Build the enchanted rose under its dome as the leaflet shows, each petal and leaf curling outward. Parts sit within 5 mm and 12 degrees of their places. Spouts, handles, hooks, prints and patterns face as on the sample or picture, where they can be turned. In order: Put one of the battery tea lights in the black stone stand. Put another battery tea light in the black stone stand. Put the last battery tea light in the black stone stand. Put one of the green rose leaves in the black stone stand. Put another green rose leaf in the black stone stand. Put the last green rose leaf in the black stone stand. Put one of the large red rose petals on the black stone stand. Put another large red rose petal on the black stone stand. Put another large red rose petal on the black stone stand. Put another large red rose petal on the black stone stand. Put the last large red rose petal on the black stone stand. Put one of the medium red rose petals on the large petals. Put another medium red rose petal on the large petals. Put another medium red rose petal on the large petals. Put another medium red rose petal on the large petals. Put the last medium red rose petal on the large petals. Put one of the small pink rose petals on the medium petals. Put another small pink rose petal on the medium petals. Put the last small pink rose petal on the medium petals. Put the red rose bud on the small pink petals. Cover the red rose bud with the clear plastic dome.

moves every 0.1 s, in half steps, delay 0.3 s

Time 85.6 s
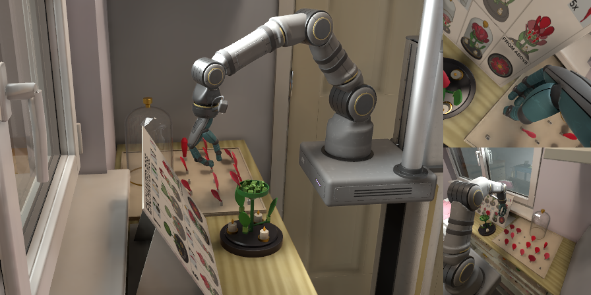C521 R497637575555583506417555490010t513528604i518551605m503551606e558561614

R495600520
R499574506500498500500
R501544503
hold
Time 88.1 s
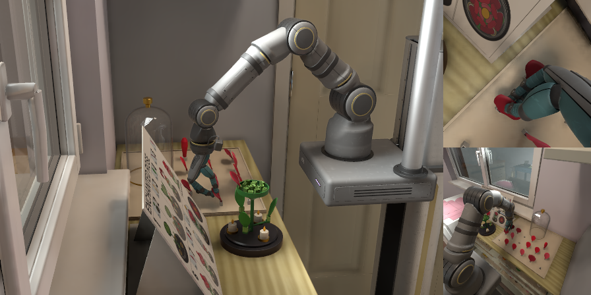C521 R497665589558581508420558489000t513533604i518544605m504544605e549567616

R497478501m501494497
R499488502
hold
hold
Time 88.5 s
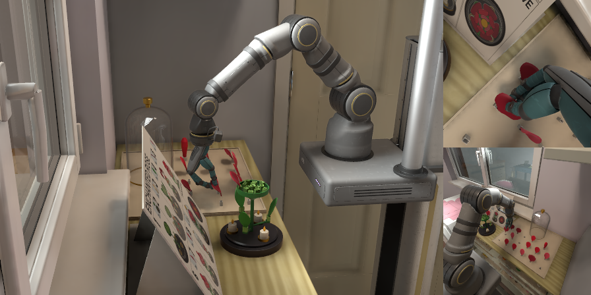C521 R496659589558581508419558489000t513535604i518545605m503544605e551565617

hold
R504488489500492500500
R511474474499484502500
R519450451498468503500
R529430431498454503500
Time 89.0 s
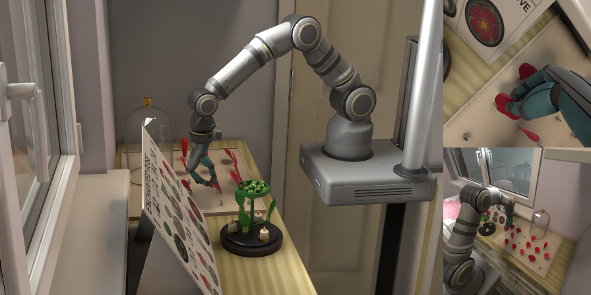C521 R496658589558581508420558489000t513535604i518545605m504544605e552564617

R535410412497440505500
R540398400497432505500
R544390393496428507500
R546388393494426506500
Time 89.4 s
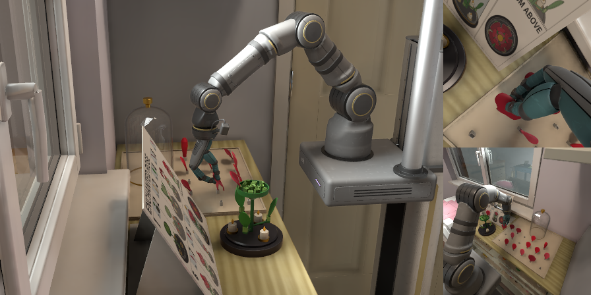C521 R499650581554582517422557474000t513535604i518545605m504544605e556562616

R547388391494426506500
R546388393494424503500
R547390391494424503500
R548400394492424502500
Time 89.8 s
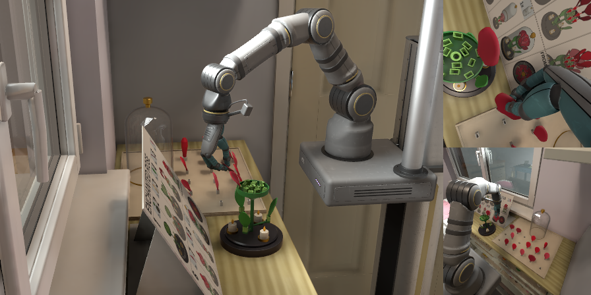C521 R505635566543584533434554448000t513535604i518545605m504544605e560560614

R548440398492428502500
R543490407493434500500
R529546434496452500500
R515582462497472501500
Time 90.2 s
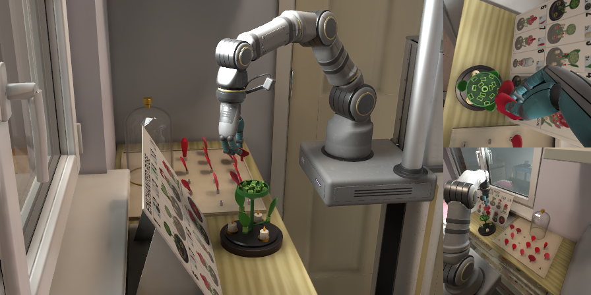C521 R512617549524586544461550423000t513535604i518545605m504544605e560561608

R505586487
R501570498
R501542503
hold
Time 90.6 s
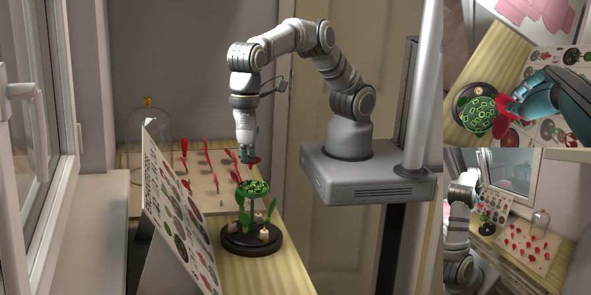C521 R517620536509588547486548413000t513535604i518545605m504544605e558566602

hold
hold
R499498502
hold
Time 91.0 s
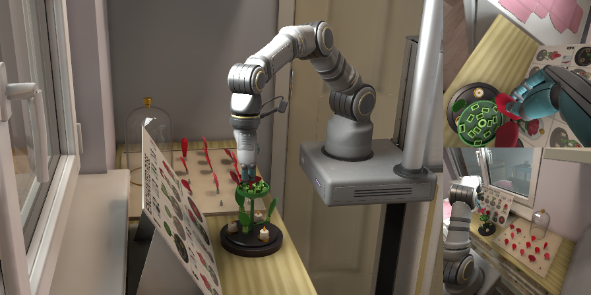C521 R518629535508588547487547413000t513535604i518545605m504544605e557567602

R499500502500498500500
R500504504503496502500
R500508504502494504500
R501512505502496504500
R501514505
R500516507
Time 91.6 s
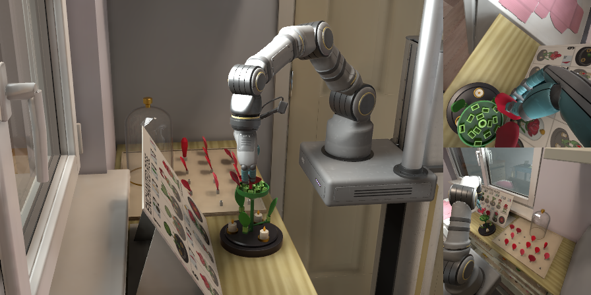C521 R518630536508588547488548413000t513535604i518545605m504544605e557567602

R499518506
R499520506
R499520506
hold
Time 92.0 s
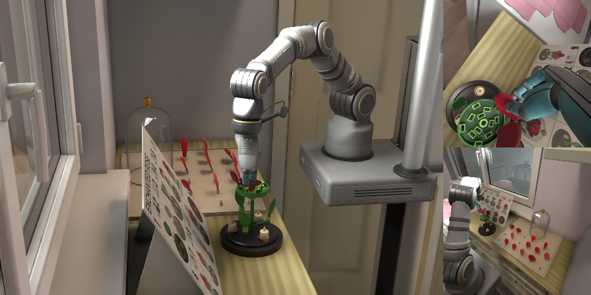C521 R518632536505588548488548413000t513535604i518545605m504544605e558567602

hold
hold
R498502503t501509497i500495498m500496498
R499500502t500503499i500498499m500498499
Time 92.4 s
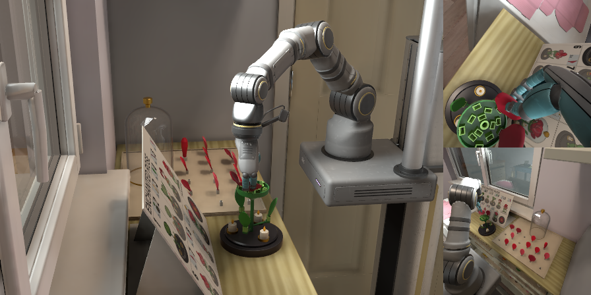C521 R518634536505588548488548413000t513534604i518545605m504544605e558567602

Rt500499500i500501500m500501500
R499500502t500499500i500501500m500501500
R499498502t500499500i500502500m500502500
R500494500t500498500i500502500m500503500
R500480493t500498500i500503500
R495462485500502500500i500502500m500503500
R482434487501510498500t500498500
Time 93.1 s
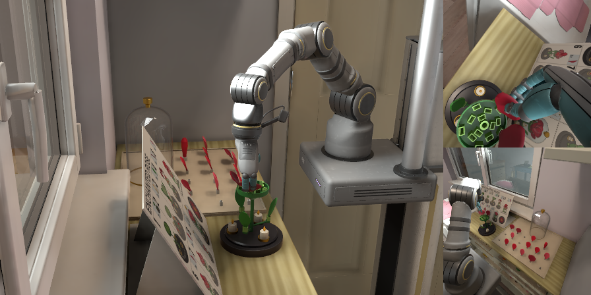C521 R518634536505587548488548413001t513532604i518546605m504545605e557567602

R466416499503524499500t500497500i500502500m499503500
R440424539504548498500
R418446582505568499500
R402468617506580497500
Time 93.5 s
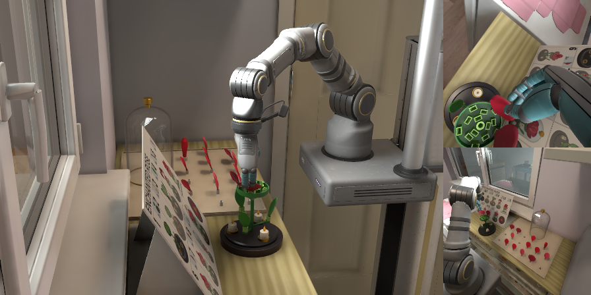C521 R517630534506587548487549414006t513530604i518549605m504549605e557568600

R397480632507586495500
R398488635506588494500
R397496637506588494500
R398516635504586493500
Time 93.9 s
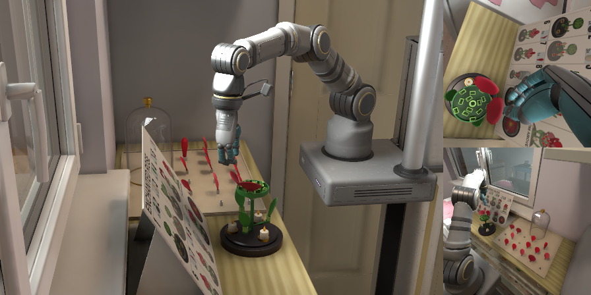C521 R506619543522586546462551423010t513528604i518551605m503551605e555569602

R402538633504584493500
R411572622503576495500
R424600606503566495500
R444630581502550497500
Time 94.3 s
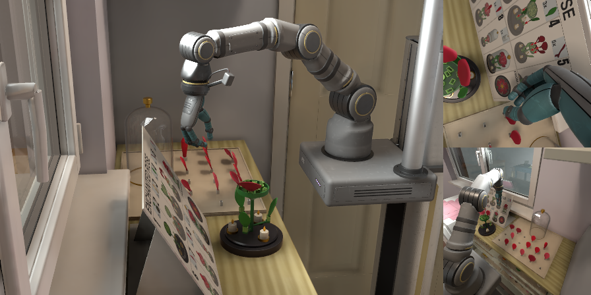C521 R490618564545584532432555451010t513528604i518551605m503551605e550569609

R460648557501536498500
R477650535500520500500
R489640519500510500500
R498612508
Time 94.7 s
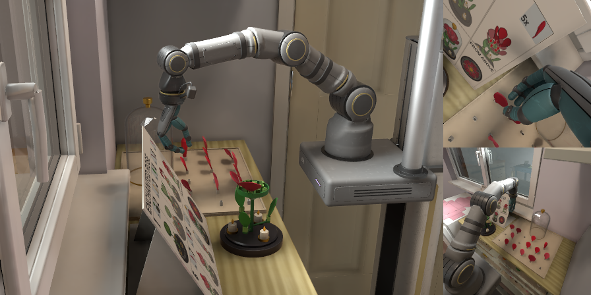C521 R478632581557581513421558482010t513528604i518551605m503551605e543575614

R501582503
R499548502
hold
hold
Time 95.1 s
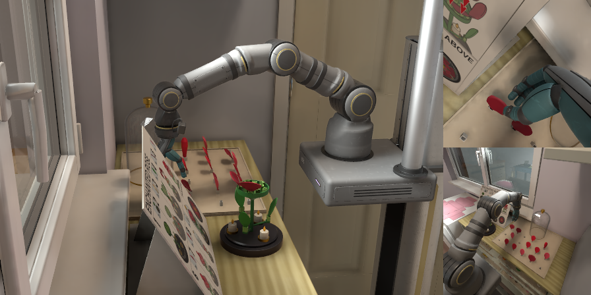C521 R475657586559581507420559490011t513528604i518551605m503551605e538582614

hold
R502498501
hold
hold
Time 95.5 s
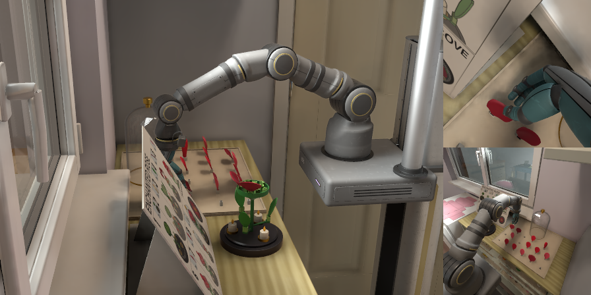C521 R475662586558581507420559489011t513528604i518551605m503551605e538583614

hold
R508508502
R514516504
R520522505
R520524505
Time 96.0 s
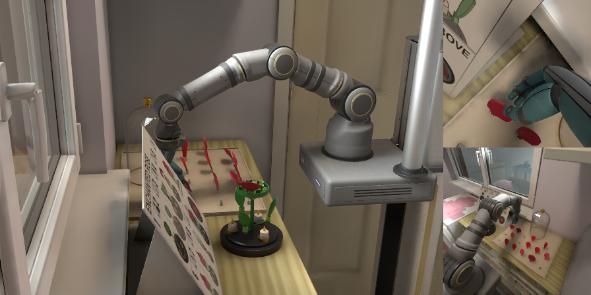C521 R475662586558581507420559489011t513528604i518551605m503551605e538583614

R514516504
hold
hold
Rt500502500i500499500m500497500
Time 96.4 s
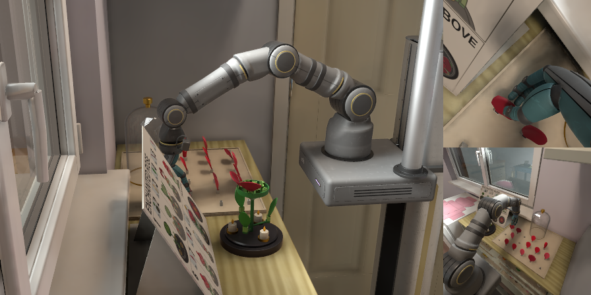C521 R477665586558581507420559489011t513528604i518551605m503551605e539582614

Rt500505500i500497500m500495500
Rm500495500
Rt500504500i500496500m500495500
Rt500504500i500496500m500495500
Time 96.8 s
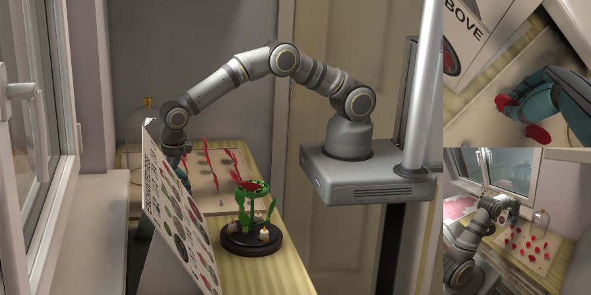C521 R478666586558581507420559489007t513529604i518550605m503549605e539581615

Rt500504500i500496500
Rt500499500i500496500m500500499
Rt500504499i500499500m500498499
Rt501510496i499496498m500496498
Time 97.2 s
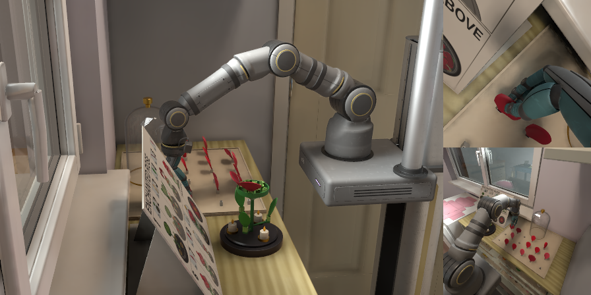C521 R478666586558581507420559489000t513532605i518546605m503544606e539581615

Rt501516494i499494497m501494498
Rt501516494i499492496m501494497
R499494502
R499484502
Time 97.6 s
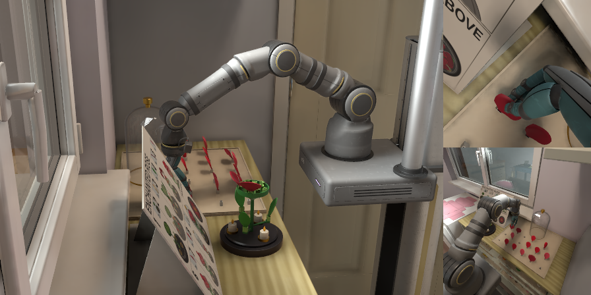C521 R478666586558581507420559489000t513534604i517545605m503544606e539581615

R497470501m500494497
R497460501
R496460500
R497466501
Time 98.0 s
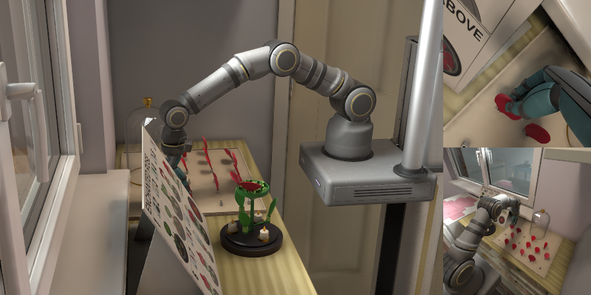C521 R478665586558581508420559489000t513534604i517545605m504544606e539581615

R497478501
hold
hold
hold
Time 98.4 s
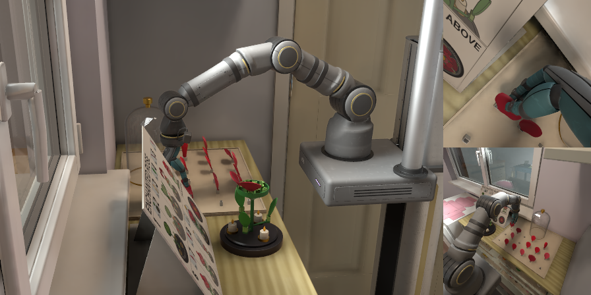C521 R478659586558581507420558489000t513535604i517545605m503543606e540579615

hold
R509490496500510500500
R521480487499520502500
R540464475499538502500
R558450464498554503500
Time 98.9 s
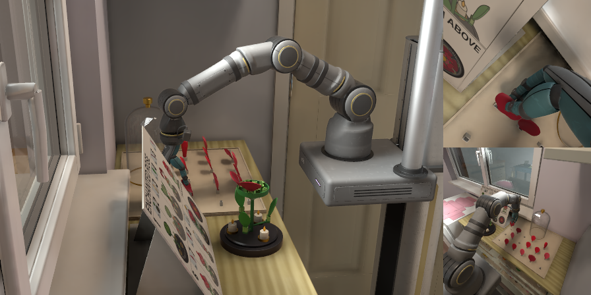C521 R478658586558581507420559489000t513535604i517545605m503543606e540579615

R574436453498568503500
R584426447497576505500
R591422444499580506500
R593420443499584506500
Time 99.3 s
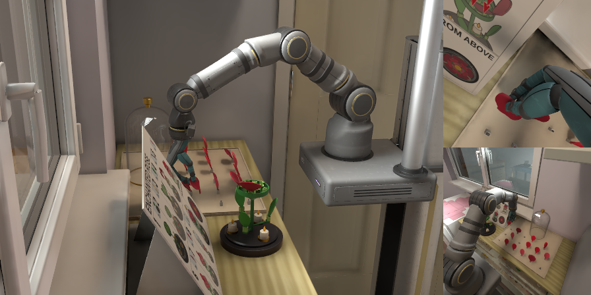C521 R484652581557582494418557507000t513535604i517545605m503543606e545572614

R594420441500584504500
R594420441500584504500
R588426445501578505500
R578436450502570504500
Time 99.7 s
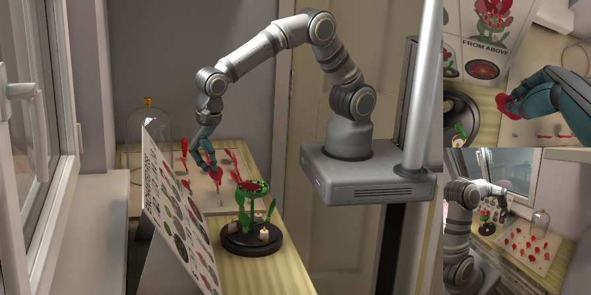C521 R498640571546584470427555542000t513535604i517545605m503543606e560560613

R555466465501552503500
R533496480502532501500
R514510492t500513495
hold
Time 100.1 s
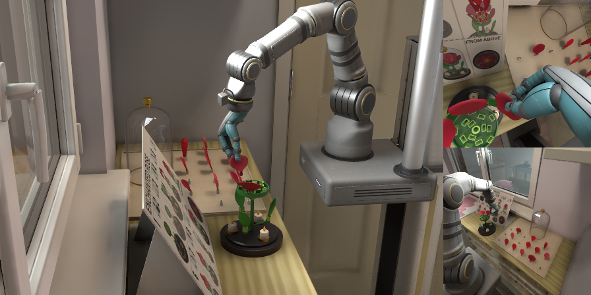C521 R512629562527585455449552569000t513535604i517545605m503543606e573554614

R500504500
hold
hold
hold
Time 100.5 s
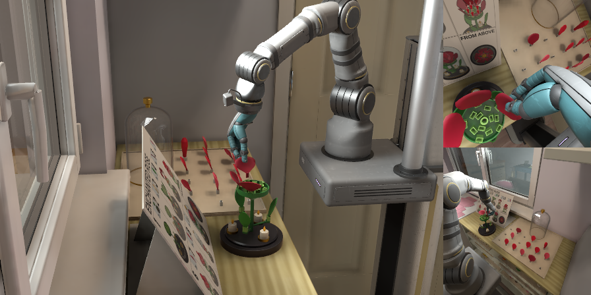C521 R515629560522585453456552574000t513535604i517545605m503543606e575553613

R499504502
R499508502
R499512502498502499500
R499514502
R500516500
R501516498500500500500
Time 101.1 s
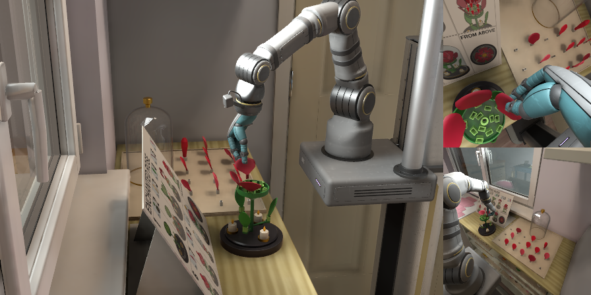C521 R515631560522585453456552574000t513535604i517545605m503543606e575553613

R499518497
R499520497
R501518498
hold
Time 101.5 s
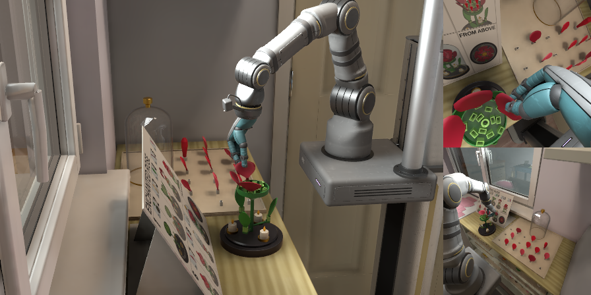C521 R515633559522585452457552574000t513534604i517545605m503543605e574553613

hold
hold
hold
R501504498t500507498i500496499m500497499
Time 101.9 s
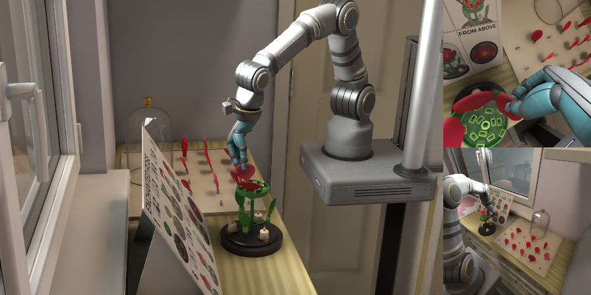C521 R515634560521585452457552574000t513534604i517545605m503543605e574554612

R500502500t501500500i500500501m500499500
R500500500t500499500i500501500m500501500
R500500500t500499500i500502500m500502500
R499498502t500498499i500502499m500503499
R498496503t500498500i500503500m500503500
R494484510t500497500i500503500m500503500
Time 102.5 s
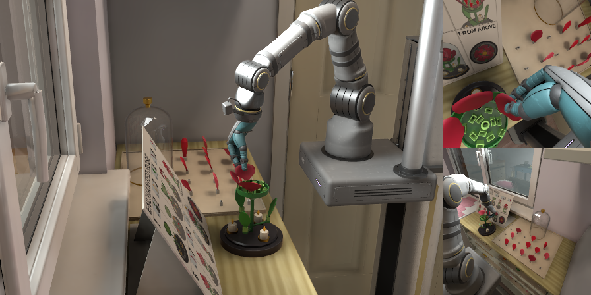C521 R515634559522585452457552574001t513532605i517546605m503545606e574554612

R489472519500498500500m500504500
R471472538500486500500i500501500
R452484558499470497500
R428512576498448496500
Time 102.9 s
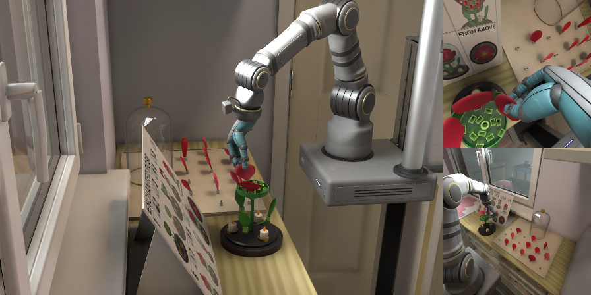C521 R514633560522585452457552574007t513530605i517549605m503548605e574553613

R412538588499432495500t500498500i500501500m500501500
R402558593499424495500
R401566595499420495500
R401568595499418495500
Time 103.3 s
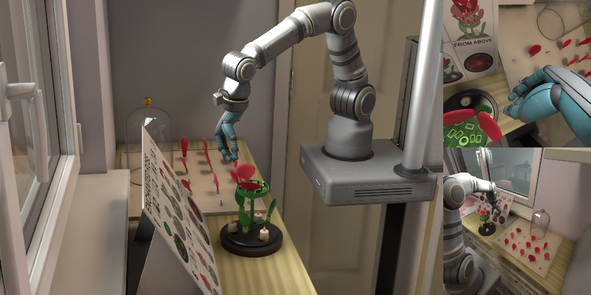C521 R505633571534584458442554561009t513529605i517550605m503550605e570554615

R403568594500416496500
R402568593500416496500
R405568591502418497500
R415570582502428497500
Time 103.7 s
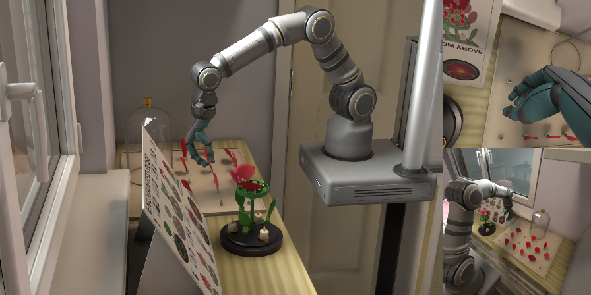C521 R491642584550583475425556534011t513527605i517551605m503551605e560559616

R433570567502442497500
R456564544501462498500
R480552523
R492534509
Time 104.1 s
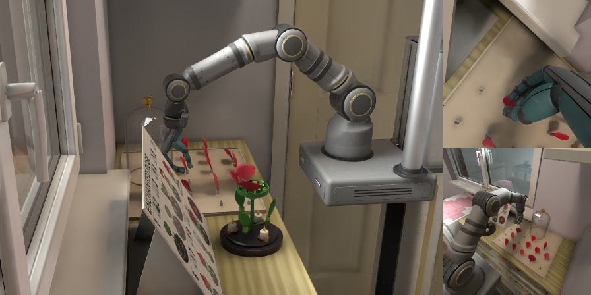C521 R476653599558581499419558500011t513527605i517551605m503551605e544572619

hold
hold
R500500500
hold
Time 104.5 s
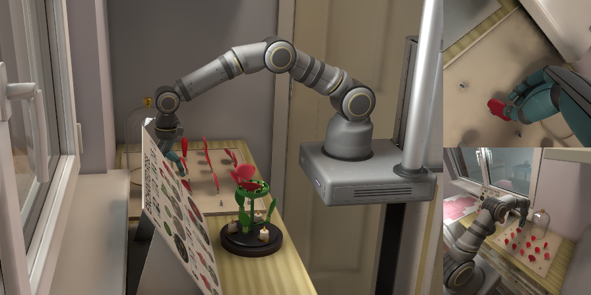C521 R473661604558581507420559490011t513527605i517551605m503551605e538580621

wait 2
R508506502
R516516505
R520522505
R520524505
hold
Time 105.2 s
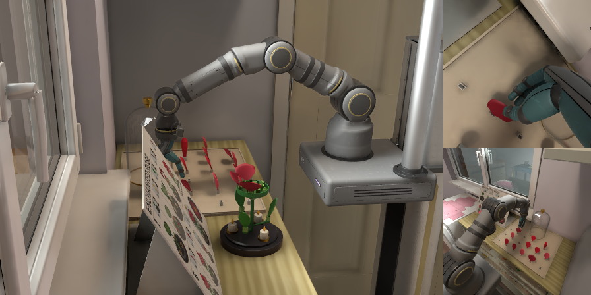C521 R473662604558581507420559490011t513527605i517551605m503551605e538580621

hold
R502502501
Rt500503500i500498500m500497500
Rt500506500i500496500m500495500
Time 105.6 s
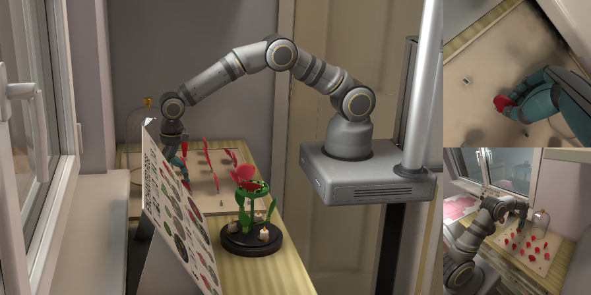C521 R476666604558581507419558490011t513527605i517551605m503551605e539579621

Ri500496500
Rt500505500i500496500m500495500
Rt500505500i500495500m500495500
Rt500501500i500495500
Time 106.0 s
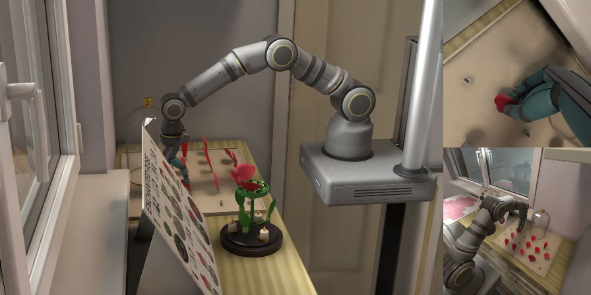C521 R476666604558581507420559490005t513531605i517548605m503548605e539579621

R502500501t500505498i500498499m501499499
Rt501511495i500496497m501498498
Rt502517493i499494496m501497497
Ri499492497m500495498
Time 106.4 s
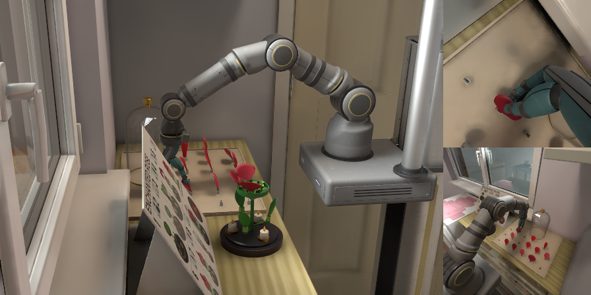C521 R476666604558581507419559490000t513532605i518544606m503544606e539579621

R499498502i499491497m500495498
R499492502
R497484501
R497470501
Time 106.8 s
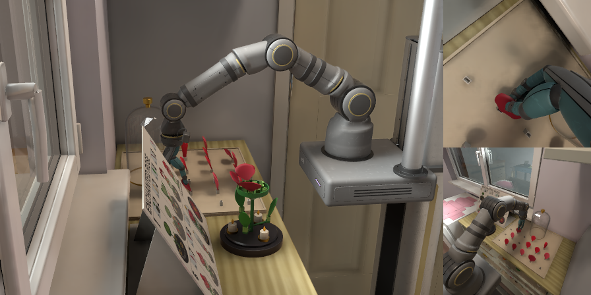C521 R476666604558581507420559490000t513535604i517545605m503545605e539579621

R497460501
R497460501
R497466501
hold
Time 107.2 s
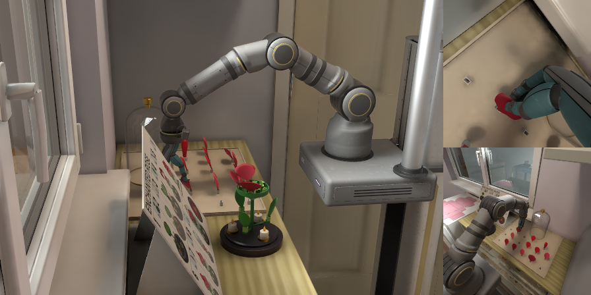C521 R476663604558581507419558490000t513535604i517545605m503544605e539578621

hold
hold
hold
R507490492500488500500t501513495i500491496
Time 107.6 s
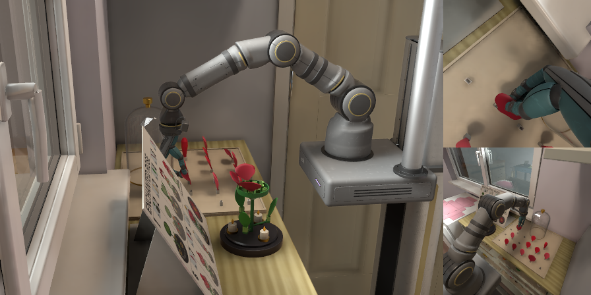C521 R475658604558581507419558490000t513535604i517545605m503544605e540576622

R518482481500476500500
R534466462499458502500
R547456447498442503500
R557444434496428502500
R564438426496418502500
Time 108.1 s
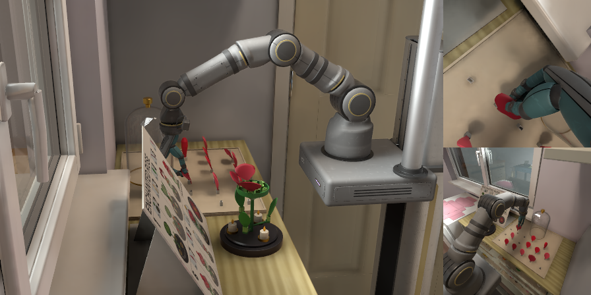C521 R477657602557581511420558484000t513535604i518544605m503544605e542574621

R569434422497414501500
R571432421497414501500
R571432421496414500500
R572432424496414500500
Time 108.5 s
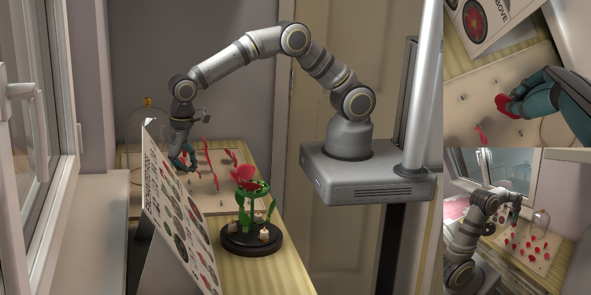C521 R484649594549582528429557458000t513535604i518544605m503544605e547568620

R572432424496412500500
R572432424496412500500
R571434426497412498500
R573434427497412498500
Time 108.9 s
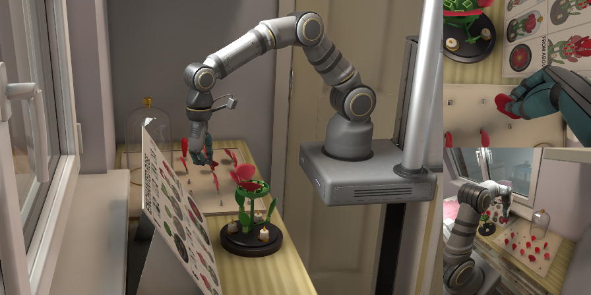C521 R497637580527584548462555426000t513535604i518544605m503544605e556561618

R573434427497412498500
R572432428495412497500
R572432428496414495500
R571434430498414496500
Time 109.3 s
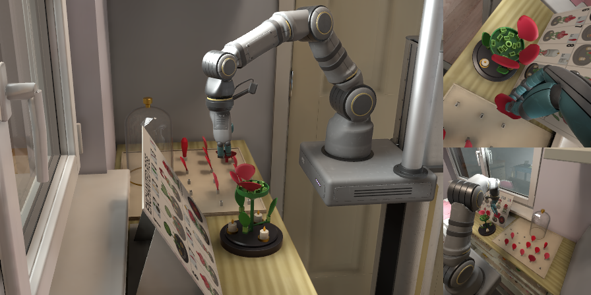C521 R508627568501584554503554416000t513535604i518544605m503544605e561558617

R571434430498414496500
R570442432498412496500
R567474433499414495500
R561516438500422496500
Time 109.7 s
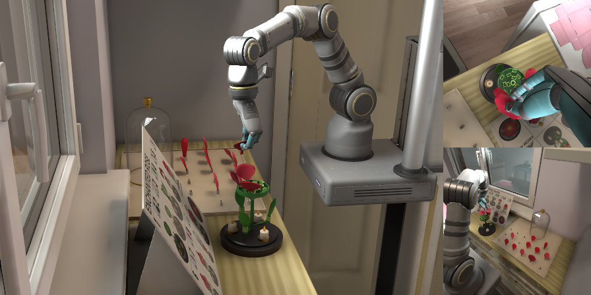C521 R517617557480586548539552424000t513535604i518544605m503544605e562558615

R545568454500442496500
R527600474499466497500
R512602491
R503580499
